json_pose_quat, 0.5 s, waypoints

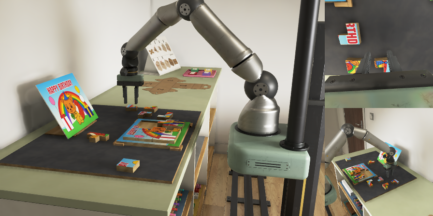R 583 -171 867, 0 0 -100, 100 7 0, 37. Camera 124 1250 1242, 21 -94 -26, -98 -22 0
{"arm": {"position": [0.583, -0.171, 0.867], "rotation": [0.002, -0.680, -0.733, 0.000], "gripper": 0.037}}

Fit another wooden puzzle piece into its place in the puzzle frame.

{"arm": {"position": [0.610, -0.243, 0.854], "rotation": [-0.001, -0.673, -0.740, 0.000]}}
